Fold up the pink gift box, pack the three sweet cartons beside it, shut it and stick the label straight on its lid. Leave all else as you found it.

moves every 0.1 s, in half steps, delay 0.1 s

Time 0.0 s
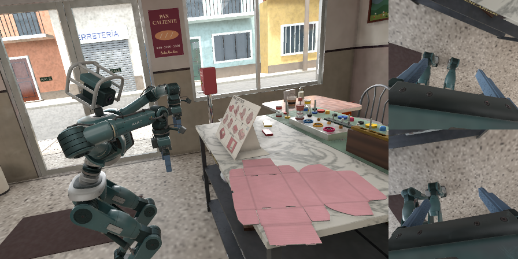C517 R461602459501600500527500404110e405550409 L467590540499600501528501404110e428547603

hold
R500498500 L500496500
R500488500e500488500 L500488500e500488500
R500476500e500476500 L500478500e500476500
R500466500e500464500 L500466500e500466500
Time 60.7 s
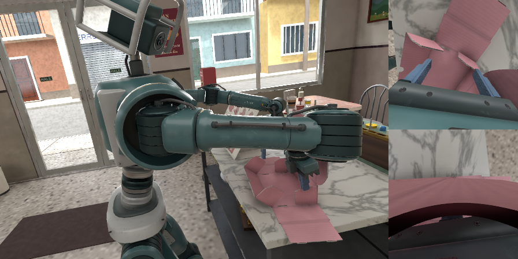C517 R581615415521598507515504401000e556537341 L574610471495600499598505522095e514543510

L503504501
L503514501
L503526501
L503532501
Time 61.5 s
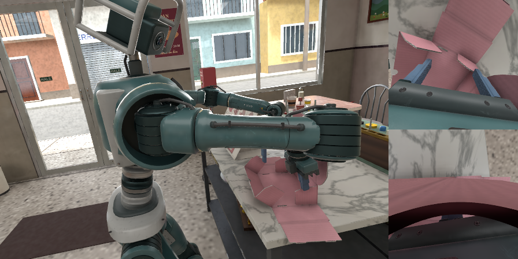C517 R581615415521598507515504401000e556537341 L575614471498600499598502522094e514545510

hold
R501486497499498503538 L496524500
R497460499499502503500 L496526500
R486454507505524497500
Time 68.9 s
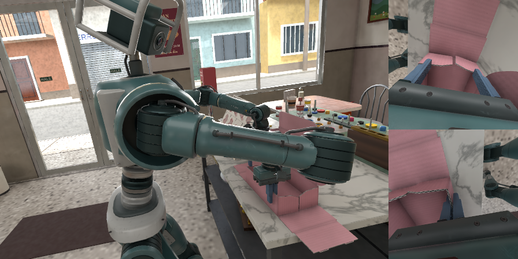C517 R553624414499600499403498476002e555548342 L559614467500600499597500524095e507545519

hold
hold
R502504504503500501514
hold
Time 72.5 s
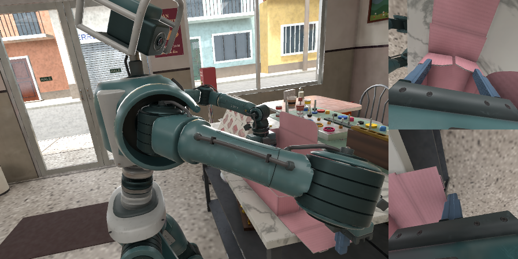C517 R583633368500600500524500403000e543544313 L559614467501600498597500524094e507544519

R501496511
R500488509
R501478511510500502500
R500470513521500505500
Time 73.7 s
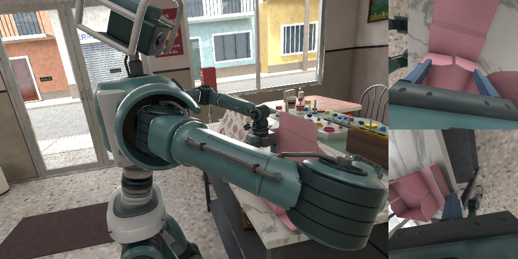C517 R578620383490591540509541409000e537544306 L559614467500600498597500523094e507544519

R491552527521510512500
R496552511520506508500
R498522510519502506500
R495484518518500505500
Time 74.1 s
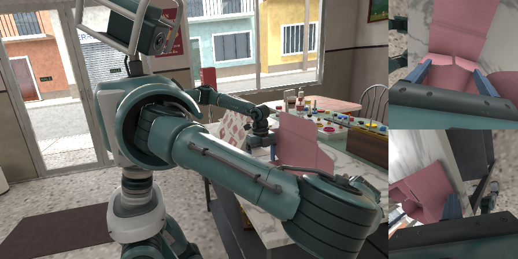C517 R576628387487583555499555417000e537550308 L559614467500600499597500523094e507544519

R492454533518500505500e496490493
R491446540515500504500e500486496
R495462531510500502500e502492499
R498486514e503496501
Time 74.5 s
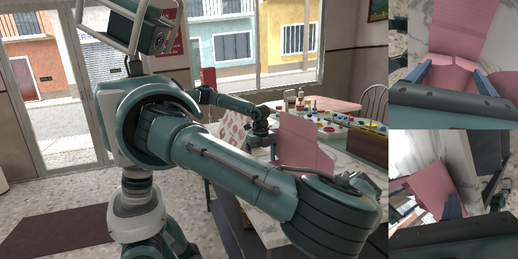C517 R574619393485576564498564423000e536549306 L559614467500600499597500523094e507544519

Re500500500
hold
hold
R501504502501500502540
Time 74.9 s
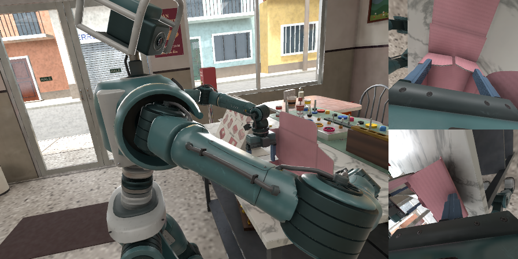C517 R574618394485575564498565424000e536549306 L559614467500600499597500523094e507544519

R501504502501500502540
R501504502500500500540
R504502503500500500536
hold
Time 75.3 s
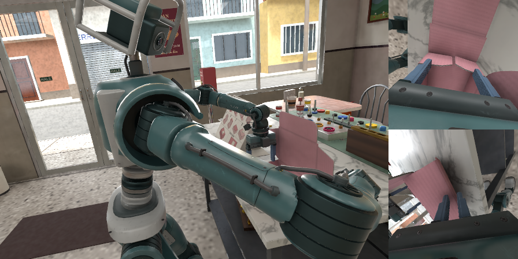C517 R574618394485575565497565424023e536549306 L559614467500600499597500523094e507544519

hold
hold
hold
R504502507500500500500
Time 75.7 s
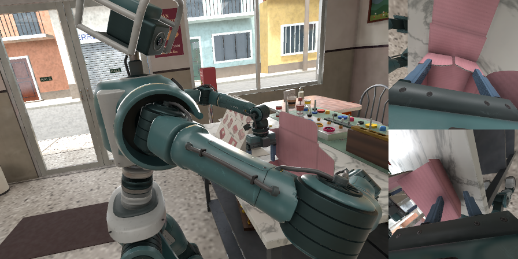C517 R574618394484574565497566425045e536549306 L559614467501600498597500524094e507544519

R498486532509498500500
R493472562518496500500
R490474579520496499500
R489484577514496497500
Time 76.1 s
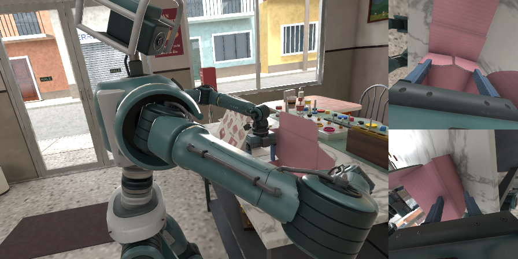C517 R572614403483568571499572430045e537551308 L559614467501600498597500524094e507544519

R494504550499496494500
R500520522484494486500
R506528508473492478500e525476523
R508532507467492474500e529468528
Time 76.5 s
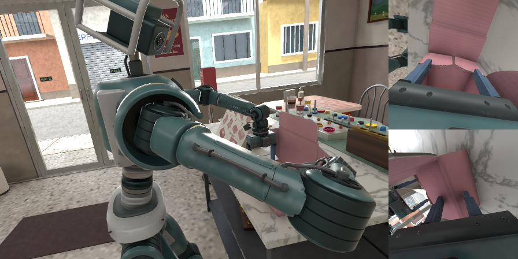C517 R571615412485572568507569428045e541552313 L559614467501600498597500524094e507544519

R510530506466494472500
R511530508465494470500
R514530506466496468500
R516530505465498466500
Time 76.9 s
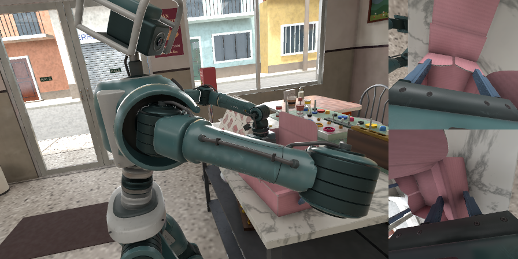C517 R573620413500587548524547415045e546546319 L559614467500600498597500524095e507544519

R519530506468504467500
R523530506468508467500
R525528505470512466500
R525522505473512469500
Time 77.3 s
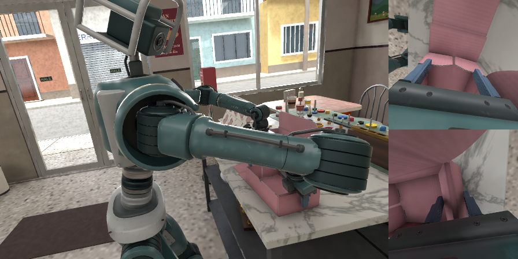C517 R576626414525593528530520407045e552544329 L559614467500600498597500524095e507544519

R517514503484508481500
hold
hold
hold
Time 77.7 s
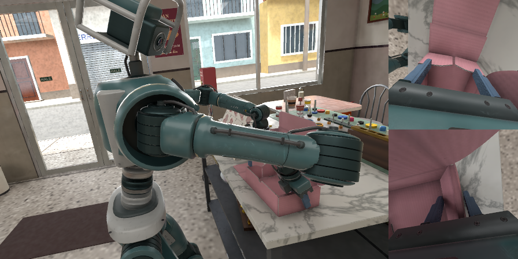C517 R579627415537591518527508404045e554546336 L559614467500600498597500524095e507544519

R504504496497502499460
R507506492495502498460
R508506489495502498460
R507504492495502498500
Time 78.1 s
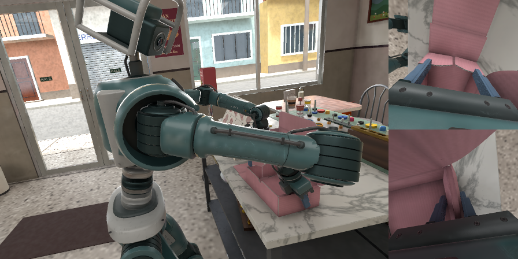C517 R579628413538591515526505404027e554546337 L559614466500600498597500524095e507544519

R506504495495502498500
R504504498
R504504498500502500500
R504504498503502501500
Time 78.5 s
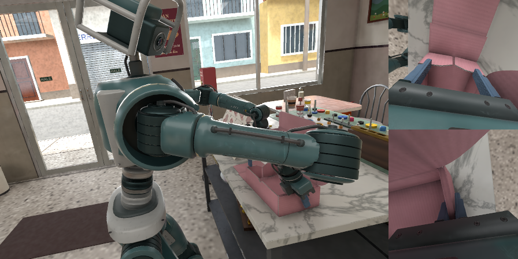C517 R580628412539591510525500403009e554546337 L559614466500600498597500524095e507544519

R504506498503502501500
R505506497
R505506497502502499500
hold
R505506497
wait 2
R505504497 L496500504503502501460
R505502497 L492474506503506501460
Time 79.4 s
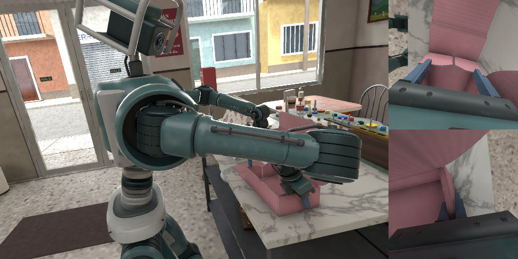C517 R580628411540591510524500403009e554546338 L559614466500600498597500524095e507544519

L482470509502526499460
R500502496 L469482513501548497460
R504502476500496500500 L461498517502558499460
R506502454500492500500 L466506521502560499460
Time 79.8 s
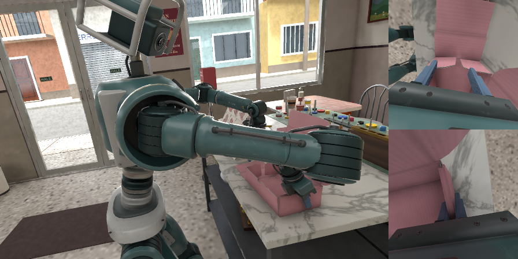C517 R581628410540591509523500403009e554546337 L555610468500600499600500506066e505542523

R508502440502490499500 L470514526502562499460
R507502443502490499500 L474520533502562499460
R506502463 L480528541503562501461
L486534545500560500500
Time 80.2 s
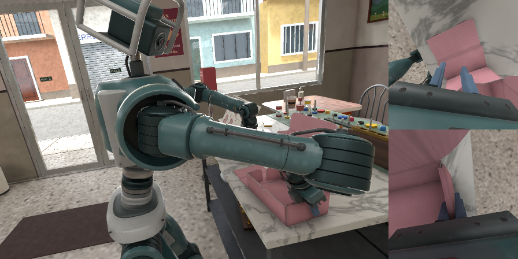C517 R583628400539591512530500405009e550543326 L548612474500600500592500462030e499541528

L488538548500560500500
L489538550500562500500
L489540550501562502500
L491542549500560500500
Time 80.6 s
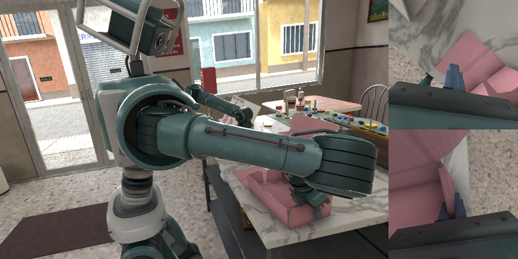C517 R583628398539591512530500405009e550543325 L545620483500600500567500426000e493543532

L494542541500550500500
L493542530502538499500e491506504
L496540515502522499500
L501534506500508500500
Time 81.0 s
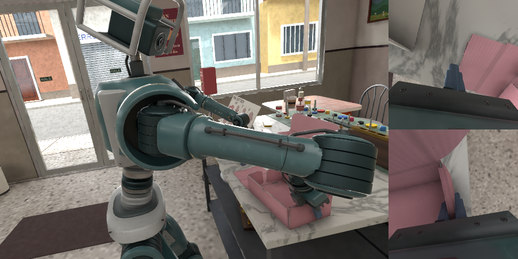C517 R583628398539591512530500405009e550543325 L543629492500600500536500407000e489545534

L500520500
hold
L498508501500500500500
hold
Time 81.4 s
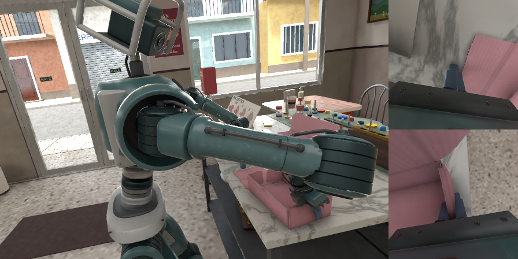C517 R583628398539591512530500405009e550543325 L543632493500600500532500405000e489546534

L501508497
L509506487500502500500
L518502478500504500500
L517502476
L509500487
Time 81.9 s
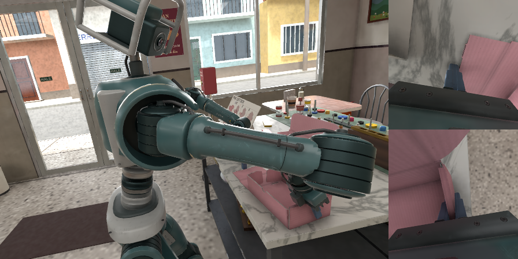C517 R583628398539591512530499405009e550543325 L545632491500600500530500405000e491547533

L504494494
L504486494497500499500
L504476494489500496500
L504472489481500494500
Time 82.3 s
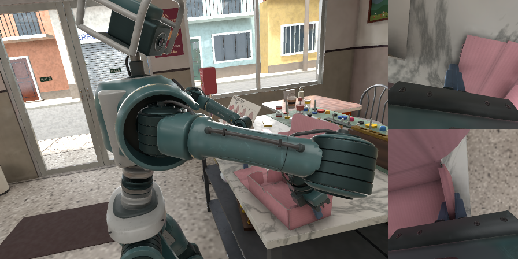C517 R583628398539591512530499405009e550543325 L546631490500600499530500405000e492546532

L502468486473496491500
L501466479469492491500
L504464471465490493500
L506464462465488493500
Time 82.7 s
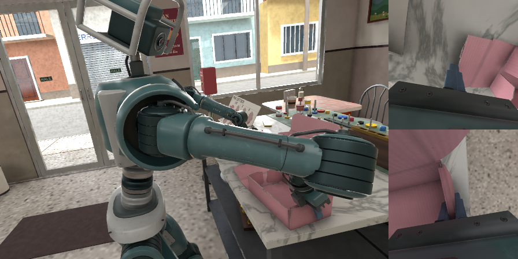C517 R583628397539591512531499405009e550543325 L546624488506598481533480408000e485545536

L511472441466486494500
L514486424467486496500
L512512429470486497500
L508534449472488498500
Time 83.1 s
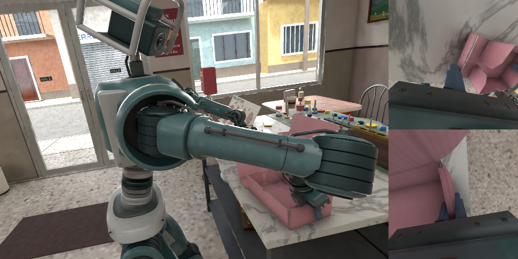C517 R583628398539591512531499405009e550543325 L548620476512591460540459418000e482547538

L505550469475490499500
L499558480477494498500e494536492
L504528485480498496500
L505482478481500494500
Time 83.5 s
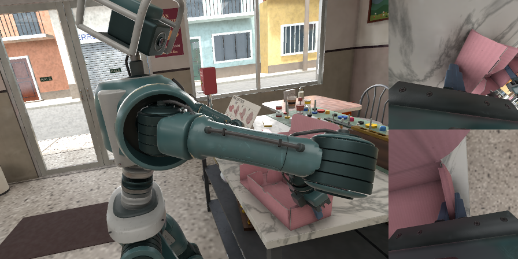C517 R583628397539591512531499405009e550543324 L549628472517583447544445429000e481554536

L508450462481500494500
L510442457484500495500
L509460469490500498500
L504484485496500500500
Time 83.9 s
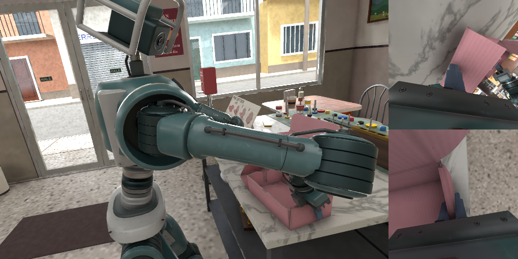C517 R583628397539591512531499405009e550543324 L551619465520576438542436436000e479554537

hold
hold
L500502496500500500540
L500502496500500500540
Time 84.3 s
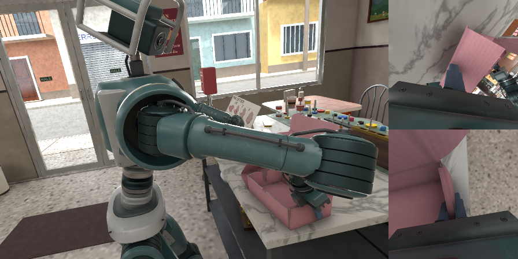C517 R583628397539591512531499405009e550543325 L551618465520575437542435436000e480554537

L498502496498500501540
L499502498498500501533
hold
hold
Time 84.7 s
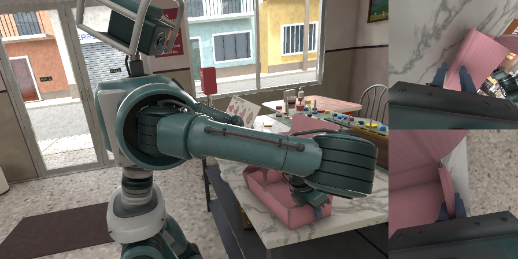C517 R583628397539591512530499405009e550543325 L551618464520574436542435437034e479554537

hold
hold
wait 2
L513484467493504495500
L526468436484506490500
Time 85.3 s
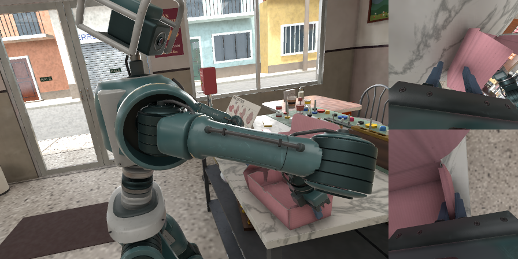C517 R583628398539591512530499405009e550543325 L551618464520574436542434437045e479554537

L532470420482506491500
L530482425488504493500
L518502451504504494500e539498479
L508518480522504496500
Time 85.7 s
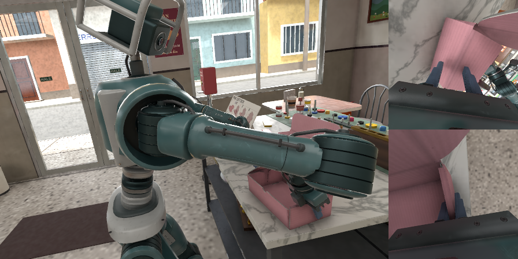C517 R583628398539591512530500405009e550543325 L557613450522566428535426443045e486558532

L506526495535506494500
L507530496541508493500
L511530499545508491500
L513528503547506490500
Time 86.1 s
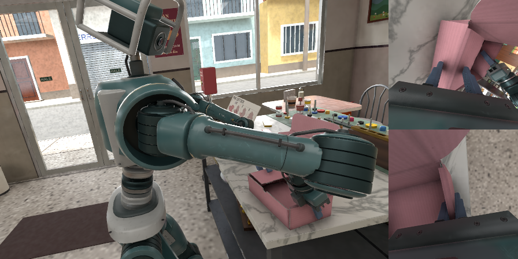C517 R583628398539591512530499405009e550543325 L559617447523578442528438427045e494552529

L515528504547504488500
L518526505547500486500
L520526504547496486500
L522528505545492487500
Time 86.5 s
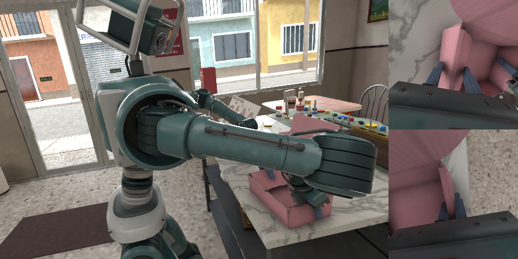C517 R583628398539591511530499404009e550543325 L561622447528591469521463410045e504548521

L523526506542488486500
L524522508538486486500
L516516505524492490500
L508508503509496496500
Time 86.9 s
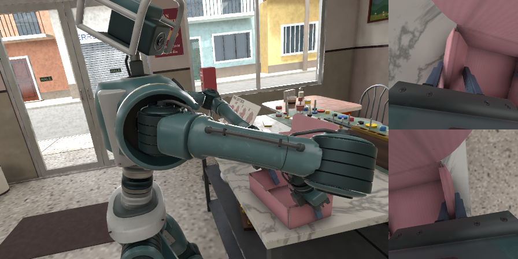C517 R583628398539591511529499404009e550543325 L566626448538592500526489404045e513548510

hold
hold
L501504506503500501490
L499506512504498500490
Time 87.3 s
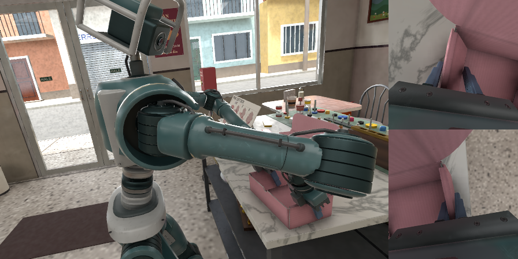C517 R583628398539591511529499404009e550543325 L567627448540591505527493404045e514548508

L500506513504498500490
L501506511503498501490
L501504511504498503490
L500504509503498501490
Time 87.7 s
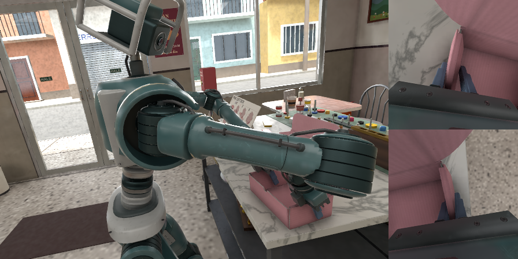C517 R583628398539591511529499404009e550543325 L566628451540591508528496404026e514548508

L500504509504498500490
L501504506503498501492
L500506504503498501493
L501506502501498502495
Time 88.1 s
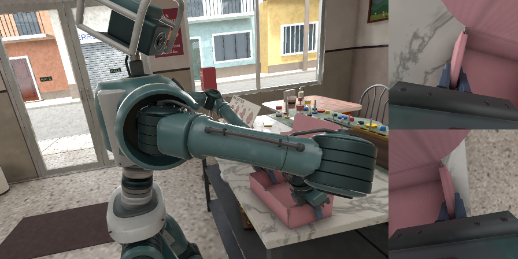C517 R583628397539591511528499404009e550543325 L566628452539591511529499404010e514548508

L501506502500498500495
L502506504500498500500
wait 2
L502516504
L502524504
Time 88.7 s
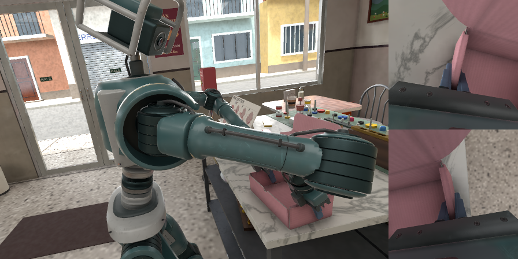C517 R583628397539591511529499404009e550543325 L566628453539591512529500404009e515548508

L500526504
L500526504
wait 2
L500516504500498500510
L500510504502498499500
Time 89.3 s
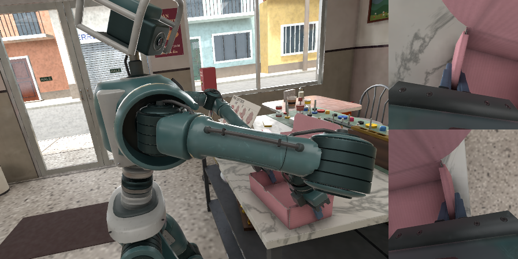C517 R583628397539591511528499404009e550543325 L566628452539591512529500404009e515548508

L504510507510498497500
L502506508521498497500
L502506513524498495500
L502504517524498495500
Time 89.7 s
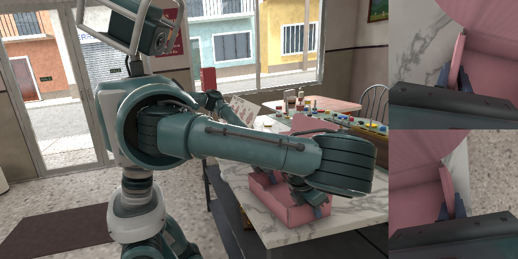C517 R583628398539591511530499405009e550543325 L566629453540590518529506404019e516548505

L502506517520498495500
L503510514
L502516508
L501520506
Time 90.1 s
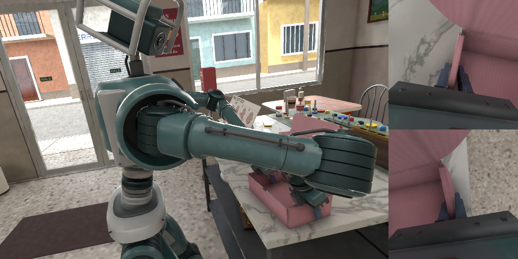C517 R583628398539591511530499404009e550543325 L566629455541587527529515405019e518548502

L501524506
L500528504
L500530504
R503504501 L501530502
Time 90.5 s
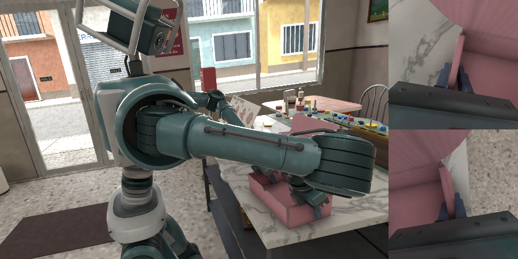C517 R583628398539591511529499404009e550543325 L567629454542587527529515406020e518548502

R503514501 L502530499
R501524502 L501528497
R501526502 L501528497
L501528497504500498500
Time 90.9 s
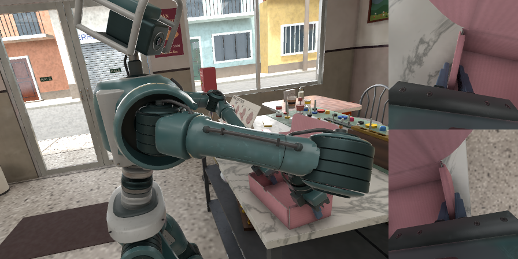C517 R583628398539591511529499404009e550543325 L567629454541587527529515406019e518549501

hold
hold
R501526502503498501511
hold
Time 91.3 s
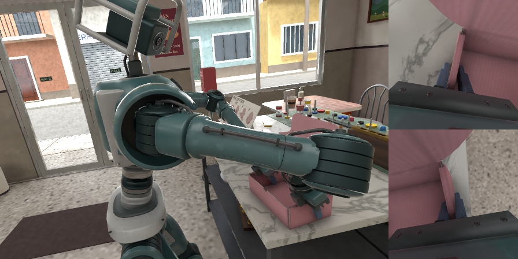C517 R583628398539591511529499404009e550543325 L567629454541587527529515406019e518549501

hold
hold
hold
R508508494494500492500 L499528503
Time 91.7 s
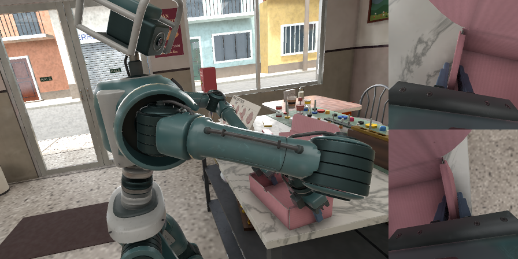C517 R582630398538592512530500405020e550544325 L567630454541587526529515405019e518549501

R512506488486500485500 L499530503
R514504484481500480500 L499532503
R517504485481500480500
R516506488487502482500
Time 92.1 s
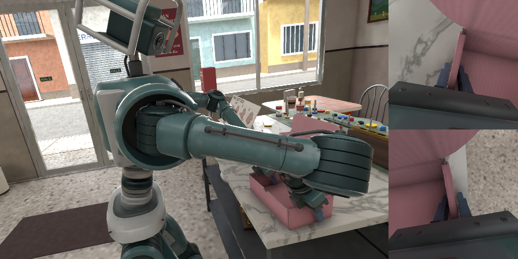C517 R583629397544590507531492405020e551544327 L567630453541587526528515405019e518549501

R513510491
R510516493 L499528507
R508520494 L499524507
R506524495498502496500 L499518507
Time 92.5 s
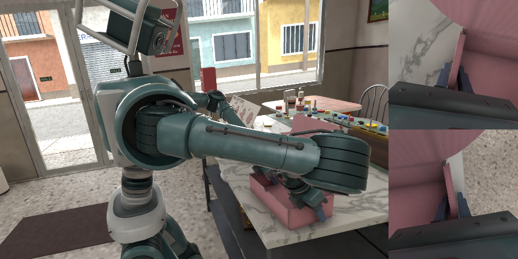C517 R584629396549587502530485406020e551545329 L567630453540588526529515405019e518549500

R506528495 L499514507
R507530496 L499512507
R505532497
R504532500
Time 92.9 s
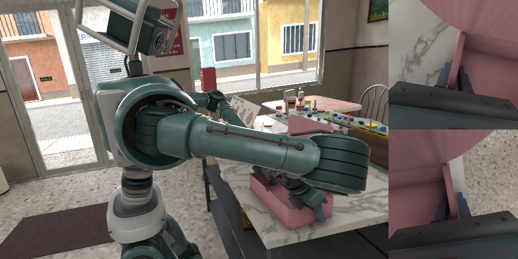C517 R584630396549587502530484406020e551545329 L567629453540588527529515406020e518549500

R503532501
R504532503
hold
R504532500
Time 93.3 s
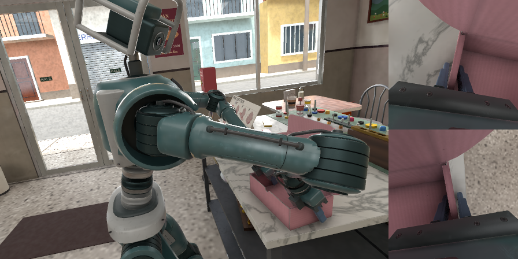C517 R584630396548588502531485406020e552545330 L567629454541587527530516406019e518549501

hold
R504530498499502494521 L501514502503500496540
R503514501503502496500 L502502499498500496540
R501492502509504500500 L499488498490500498540
R493452499512504512500 L491452495479500508537
